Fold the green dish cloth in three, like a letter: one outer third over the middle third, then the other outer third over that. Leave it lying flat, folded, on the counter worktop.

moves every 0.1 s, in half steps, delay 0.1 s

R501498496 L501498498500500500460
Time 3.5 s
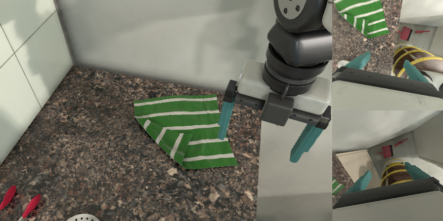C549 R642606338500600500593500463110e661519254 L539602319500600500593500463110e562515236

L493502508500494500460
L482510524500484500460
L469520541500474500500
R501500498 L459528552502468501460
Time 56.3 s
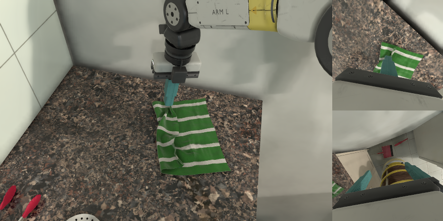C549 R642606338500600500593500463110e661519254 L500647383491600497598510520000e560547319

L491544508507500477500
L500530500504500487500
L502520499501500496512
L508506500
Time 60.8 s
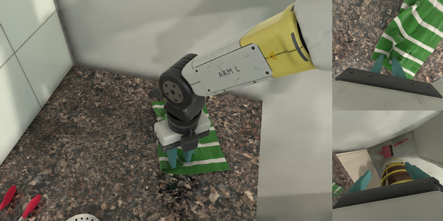C549 R642606338500600500593500463110e661519254 L508655342500600500592500540029e558529297

hold
hold
hold
hold
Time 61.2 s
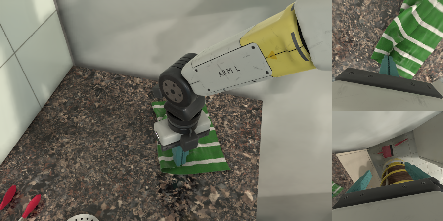C549 R642606338500600500593500463110e661519254 L508654342500600500592500540002e558529297

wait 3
L502492492497504511500
L504484487493508523500
L509480484491510529500
L510482482488512532500
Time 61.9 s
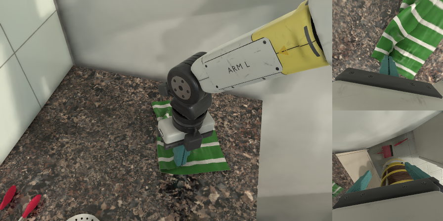C549 R642606338500600500593500463110e661519254 L509652341489599497592511536002e565527295

L510486480488512534500
L512492481490512534500
L516500482490512533500
L517508484490512533500
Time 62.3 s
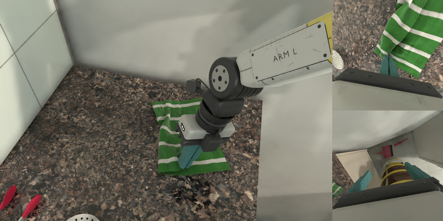C549 R642606338500600500593500463110e661519254 L511650337467594492590534527002e576525295

L514512488491510531500
L511512491492508527500
L506508493495506515500
hold
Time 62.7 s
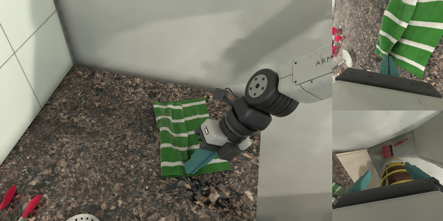C549 R642606338500600500593500463110e661519254 L514653335445583489581556517002e597532304

hold
L501498496
hold
L501498496500500500512
hold
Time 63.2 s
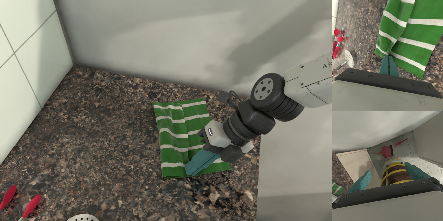C549 R643606338500600500593500463110e661519254 L514653335445583489581556516002e597532304

L501498498
hold
hold
hold
L502494499501500498517
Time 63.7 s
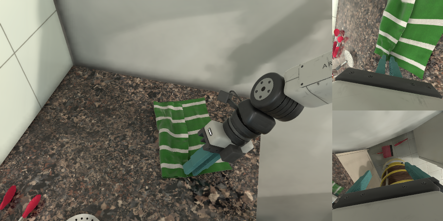C549 R642606338500600500593500463110e661519254 L514653335445583489581556516014e597532304

L509484498503498490500
L518476501504496480500
L525466506506496473500
L534462510508496467500
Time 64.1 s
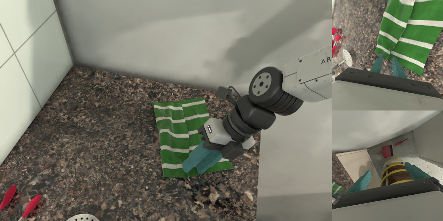C549 R642606338500600500593500463110e661519254 L517649335454588490586547519031e587524294

L545468511509494463500
L550478515509494463500
L553494518509494463500
L550510515508494465500
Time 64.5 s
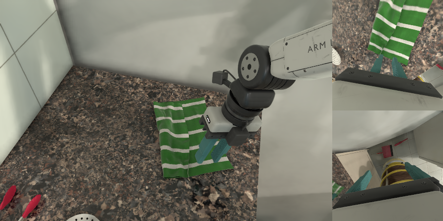C549 R642606338500600500593500463110e661519254 L525644338476597494594525524031e576520285

L540520512507496469500
L527520506505496476500
L514510502503498489500
hold
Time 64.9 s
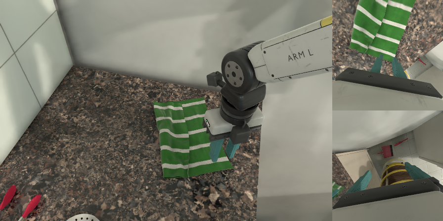C549 R642606338500600500593500463110e661519254 L533647341498600498596502528031e571521287

hold
hold
L483496493501502498470
L466494490501504498500
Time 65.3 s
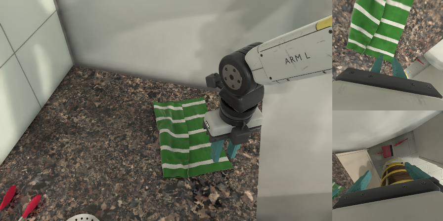C549 R642606338500600500593500463110e661519254 L534648342500600499596500528031e569521287

L450492485501506498500
L441492482503506497500
L437494481503506497500
L437500481501508496500
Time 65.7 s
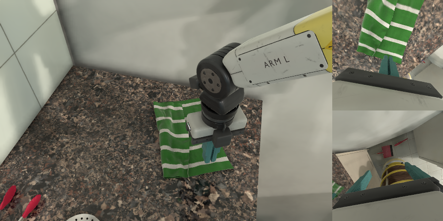C549 R642606338500600500593500463110e661519254 L522646339502600501597497524000e564523287

L443514483501508496500
L448526484501506498500
L467532490502506499500
L489534495
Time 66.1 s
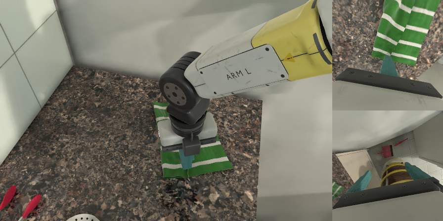C549 R642606338500600500593500463110e661519254 L511650336505600501598495519000e559526291

L499528496500502500500
L503518497500502500512
L507508498501500502500
L511500499501500504523
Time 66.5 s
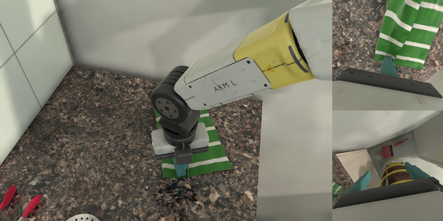C549 R642606338500600500593500463110e661519254 L509656336506600501598494517000e557528294

L515500500499500504500
L515502500499500504514
L515502500
L515502500500500500511
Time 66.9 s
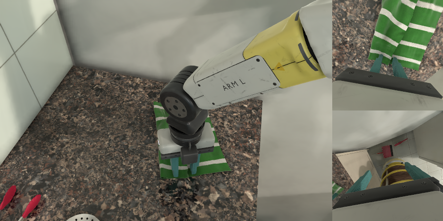C549 R642606338500600500593500463110e661519254 L511656336503600501599497517035e559528294

L517500499500500500500
L515500498
L511500499
hold
